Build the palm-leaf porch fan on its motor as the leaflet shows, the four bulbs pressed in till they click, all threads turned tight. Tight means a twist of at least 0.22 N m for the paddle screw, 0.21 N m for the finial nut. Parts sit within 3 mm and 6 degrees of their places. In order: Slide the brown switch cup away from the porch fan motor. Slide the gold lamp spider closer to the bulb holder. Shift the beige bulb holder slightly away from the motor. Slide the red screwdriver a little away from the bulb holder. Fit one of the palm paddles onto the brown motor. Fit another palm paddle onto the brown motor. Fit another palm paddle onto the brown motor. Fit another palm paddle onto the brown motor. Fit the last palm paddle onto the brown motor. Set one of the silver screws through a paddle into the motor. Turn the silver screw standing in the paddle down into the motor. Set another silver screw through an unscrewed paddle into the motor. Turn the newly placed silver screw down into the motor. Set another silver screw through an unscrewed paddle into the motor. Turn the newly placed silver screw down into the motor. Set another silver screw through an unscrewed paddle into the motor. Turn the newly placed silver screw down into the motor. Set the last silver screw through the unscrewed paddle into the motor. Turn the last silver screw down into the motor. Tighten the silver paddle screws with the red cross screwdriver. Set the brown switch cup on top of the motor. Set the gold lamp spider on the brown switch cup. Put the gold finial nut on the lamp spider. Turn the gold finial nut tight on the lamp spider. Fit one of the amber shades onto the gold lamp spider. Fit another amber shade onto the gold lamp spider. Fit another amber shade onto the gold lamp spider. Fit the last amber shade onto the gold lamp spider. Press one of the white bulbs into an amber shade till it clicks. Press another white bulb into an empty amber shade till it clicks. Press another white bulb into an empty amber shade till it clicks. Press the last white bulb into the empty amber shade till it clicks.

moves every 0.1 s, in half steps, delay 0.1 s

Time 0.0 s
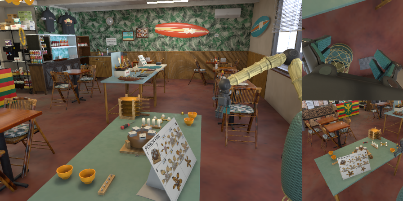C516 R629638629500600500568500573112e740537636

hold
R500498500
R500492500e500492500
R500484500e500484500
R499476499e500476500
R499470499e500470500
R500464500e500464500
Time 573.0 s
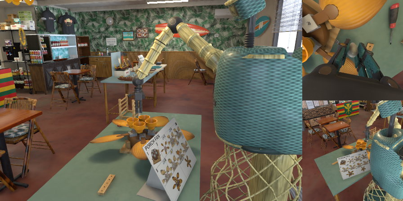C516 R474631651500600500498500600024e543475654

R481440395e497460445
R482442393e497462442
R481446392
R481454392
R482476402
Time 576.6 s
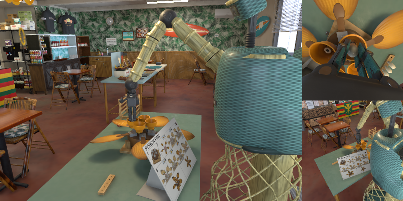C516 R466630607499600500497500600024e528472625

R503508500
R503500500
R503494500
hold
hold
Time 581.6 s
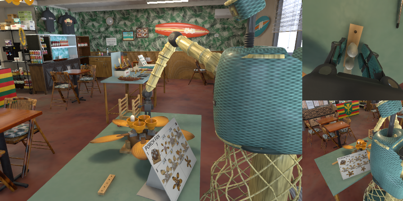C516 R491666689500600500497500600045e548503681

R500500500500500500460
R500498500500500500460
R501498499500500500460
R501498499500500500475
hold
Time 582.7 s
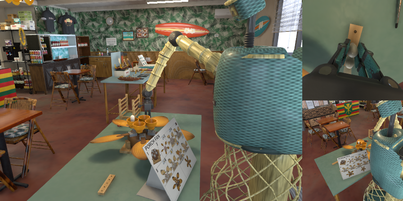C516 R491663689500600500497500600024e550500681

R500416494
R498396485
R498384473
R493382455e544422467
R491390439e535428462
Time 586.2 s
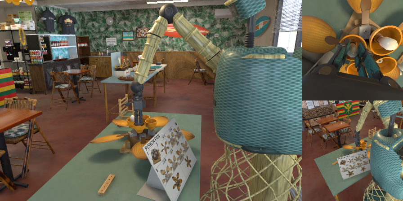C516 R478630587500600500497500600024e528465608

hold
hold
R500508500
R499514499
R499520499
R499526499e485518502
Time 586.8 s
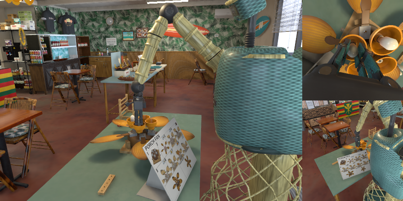C516 R478630587500600500497500600024e528466607

R500530500e483520501
R500534500e481520496
Re481520494
R499532499
R499522499
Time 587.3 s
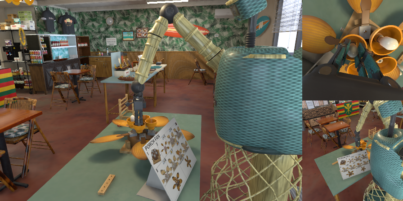C516 R478630587499600500497500600024e528466608

R499510499
R499502499
R499496499
hold
R499494499
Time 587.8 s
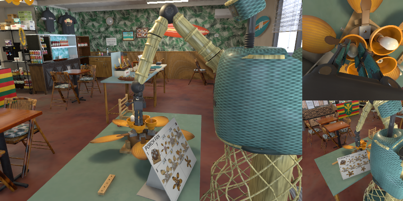C516 R478630587500600500497500600024e529465608

hold
hold
hold
R499492499
hold
hold
R499494499
R499498499500500500518
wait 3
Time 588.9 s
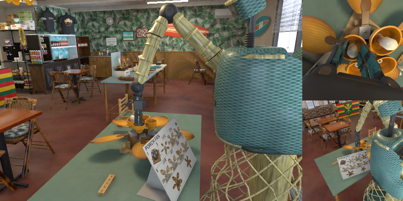C516 R478630587500600500497500600042e528465608

hold
hold
R501478499
R501454501
R503438508
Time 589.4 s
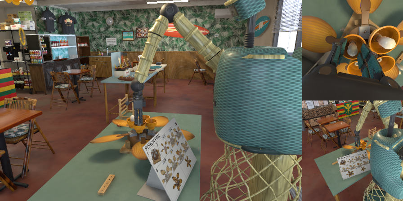C516 R478625587500600500497500600042e532462609

R506434522500498500500e551466542
R512442555500496500500e556472566
R519454591500494500503
R527472612500494500500
R528484616501494499500
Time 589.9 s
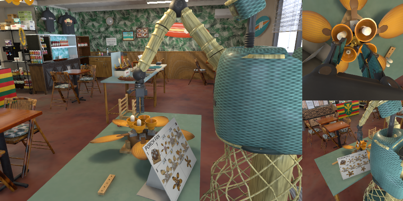C516 R482611606499600500493500600045e548455627

R527492618501494499500
R527498618501494499500e553512587
R528500619501494499500
R527498621500494500500
R527498621501494501500
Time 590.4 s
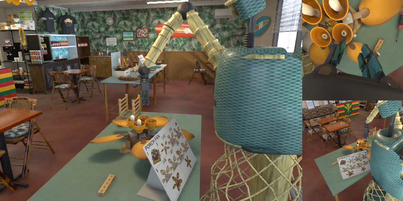C516 R490610638500600499488501599045e563458651

R528500619503494500500e558520570
R528508616503494500500e550528569
R527520618503492500500e545532566
R525536614503492500500
R522552605501492499500
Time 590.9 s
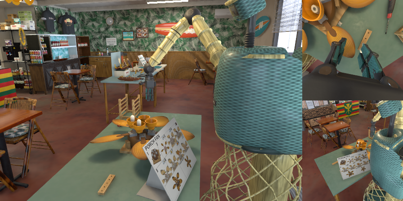C516 R497614670499600499481501598045e577467671

R520572593501490499500
R518590577503490500500e486564550
R512604555503492500500e469568542
R508612538501494501500
R504610523501496501500
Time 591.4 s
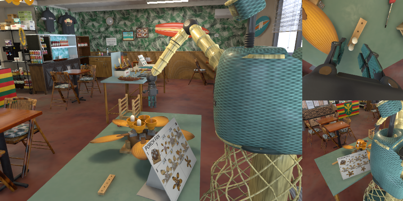C516 R502640689500600499473501596045e573486685

R503598508501496501500
R500570500
R501542499e472526501
R499518499e487512499
Re496504499
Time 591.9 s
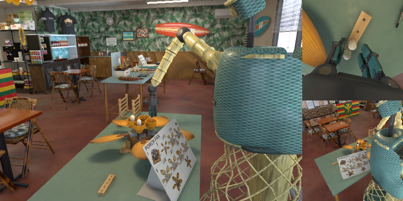C516 R502657691500600499471501596045e564496687

hold
hold
hold
hold
R501508499
R504518498503502500500
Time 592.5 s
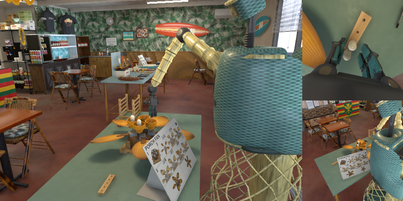C516 R502658691500600500471500596045e563496687

R503530500
R501536499500500500500e483528506
R501532499e490528510
R501524499e490520505
R501512499e492510500
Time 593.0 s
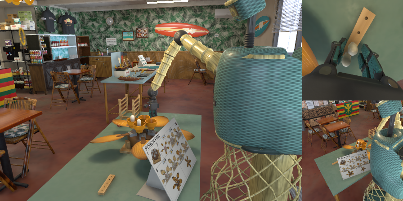C516 R502666691500600500472500596045e558502687

R500502497e497502500
hold
R501498499500500500460
R500500500500500500460
R500500500500500500460
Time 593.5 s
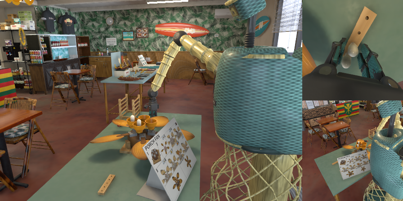C516 R502666691500600500472500596025e558502687

R500498497500500500475
hold
hold
hold
R500482500
R500464500
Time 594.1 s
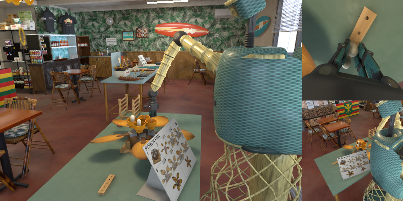C516 R502666691500600500472500596024e559501687

R500444494
R500428489
R494406478e539436482
R490394461e540428475
R488396442e528428464
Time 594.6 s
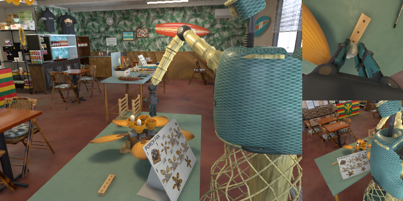C516 R501647687499600500472500596024e568486683

R483404427e517432456
R480418413e505440450
R477428405e495444446
R475440398e487452444
R477448393e480458443
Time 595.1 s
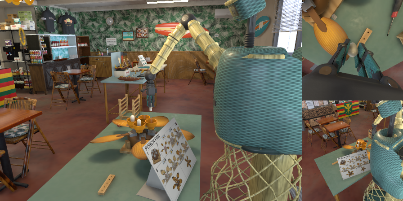C516 R496624666499600501472499596024e568469668

R475454389e477462440
R472458386e474466440
R473466385e468472437
R473476385e462476438
R475496395e454490441
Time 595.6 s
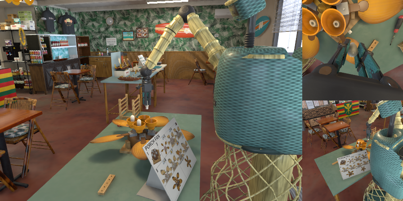C516 R489612635500600501472499596024e560459650

R480518413e447502448
R487546447e444518464
R494564478e441530478
R498558493e454530490
R500540500
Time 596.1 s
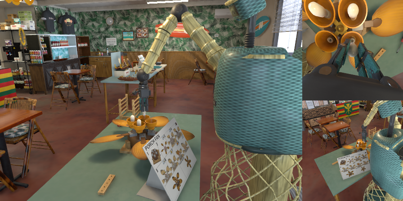C516 R486622619500600500472500596024e545464640

R501518499
hold
hold
hold
R500510500
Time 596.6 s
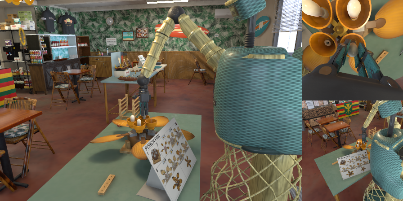C516 R486626619500600500472500596024e543465639

R501518499
R501520499
R500518500
hold
hold
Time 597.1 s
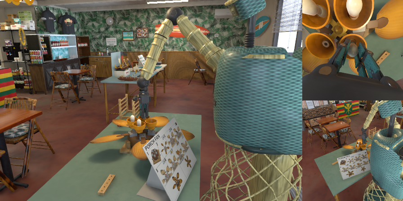C516 R486630619500600500472500596024e540467638

R499504499
hold
hold
R500510500
R500516500
R500522500
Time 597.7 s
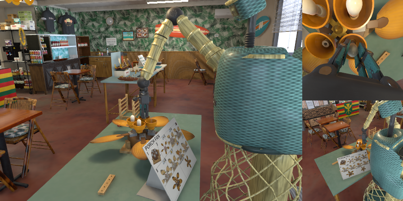C516 R486630619500600500472500596024e540467638

R500528500
R500532500
R500534500
R500536500
R501534501
R501522501
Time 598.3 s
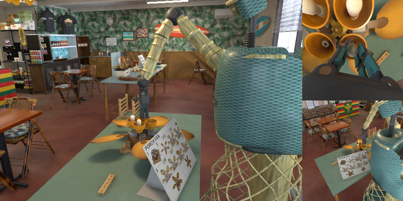C516 R486630619499600500472500596024e540467638

R500512500
R500504500
R500498500
R500496500
hold
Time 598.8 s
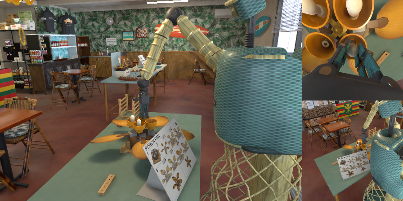C516 R486630619499600500472500596024e540467638

hold
hold
R500494500
hold
hold
R500496500
R500500500501500499518
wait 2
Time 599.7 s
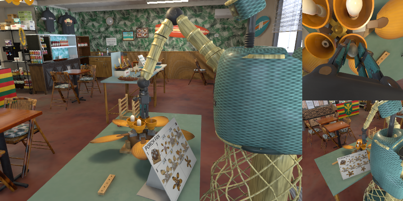C516 R486630619500600500472500596024e540467638

hold
hold
hold
hold
hold
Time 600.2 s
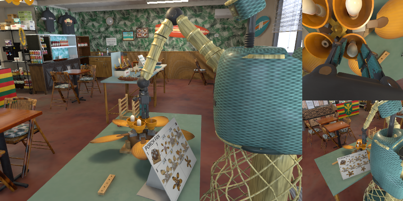C516 R486630620500600501472499596042e540467638

R500478500
R501454501e539480523
R504438507500504500500e555472526
R509436519500512500500e559468522
R517442549500528500500e566468523
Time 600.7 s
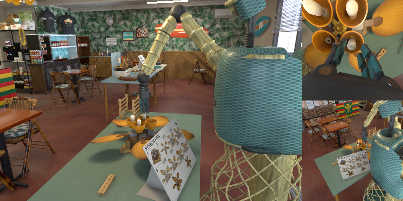C516 R487618622500600501476499597042e551461642

R528454581500544500503e567470527
R539470602499548499500
R543482612500544500500
R542494613501544499500
R543500612501546499500
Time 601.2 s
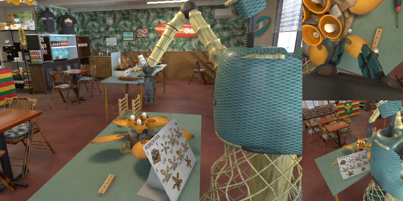C516 R497610649500600499517501599045e568456651

R542508613501550499500e532504530
R542520613503554500500e518510528
R541538609503560500500
R537556601501566499500
R531574587501568499500
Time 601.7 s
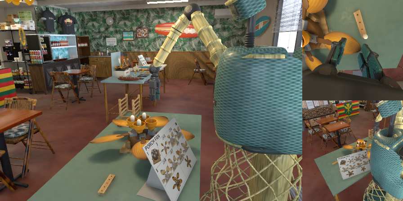C516 R508618678500600499565501576045e571460660

R528592573503566500500
R520606552503562500500
R513612536503556500500
R509608519503538500500
R504598507501522501500e446574526
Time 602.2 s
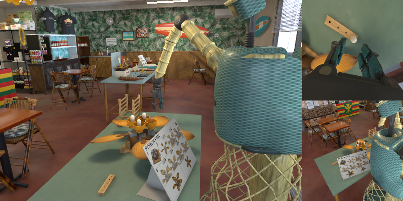C516 R513646691500600500595500532045e553478667

R501570501501510501500e467556521
R501542499e479534511
R501518496
R500504497
hold
